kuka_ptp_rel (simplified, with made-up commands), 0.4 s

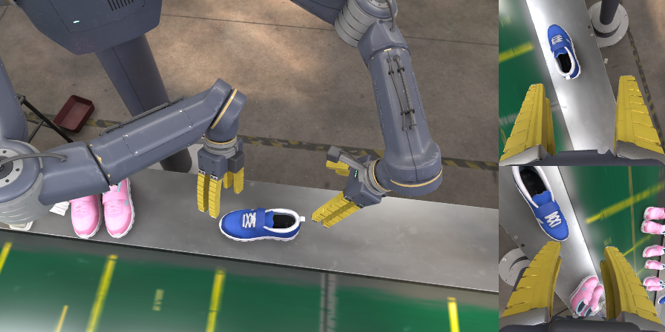R joints 88 2 -101 101 107 -121 111, 554 54 213, 39 -25 -89, 42 -81 41, 71. L joints 74 38 -75 66 143 -118 110, 649 276 201, -30 -35 -89, -68 73 -6, 110. Camera 800 -1 952, -36 19 -91, 46 89 0

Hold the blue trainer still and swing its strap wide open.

R: PTP_REL {A1 -4.24, A2 -11.45, A3 -6.71, A4 -6.42, A5 -5.81, A6 -2.42, A7 3.35}
R: GRIP(70.1)
L: PTP_REL {A1 -2.89, A2 -5.83, A3 0.36, A4 -12.46, A5 3.19, A6 2.29, A7 -0.02}
